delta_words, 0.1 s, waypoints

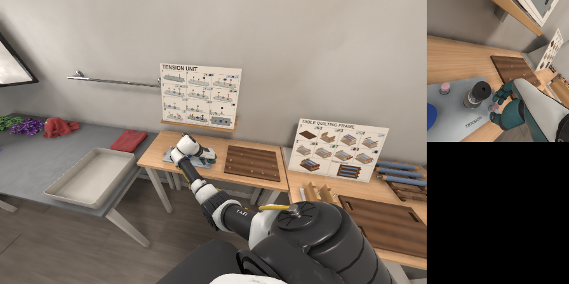R -27 642 531, -1 100 0, 89 1 45, 22, tips 15 28 125, 24 65 126, 6 66 125, -10 40 61, -21 39 56. Base. Head -37 41. Camera 1483, 1 67 74, 100 -1 0

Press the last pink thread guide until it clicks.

R up 10 ccw 1 open 24t500483500i500516500m500516501r500500504l500500503 B499499500 E501500
